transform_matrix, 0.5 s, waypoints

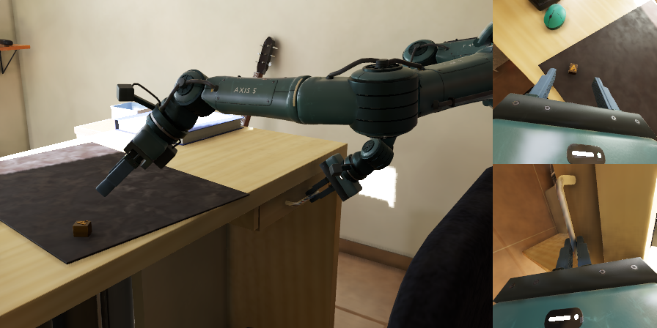R 533 8 25, 76 10 -65, 65 -1 76, 10. L 601 609 223, 59 40 -70, 57 -82 1, 70. Camera -61 1156 510, 55 -78 -30, -82 -58 0
right matrix: -0.069 0.652 0.755 0.533 0.995 -0.006 0.096 0.008 0.068 0.759 -0.648 0.025; gripper: 0.010
left matrix: 0.575 0.571 0.586 0.601 0.405 -0.821 0.403 0.609 0.711 0.005 -0.703 0.223; gripper: 0.070

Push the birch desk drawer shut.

right gripper: 0.026
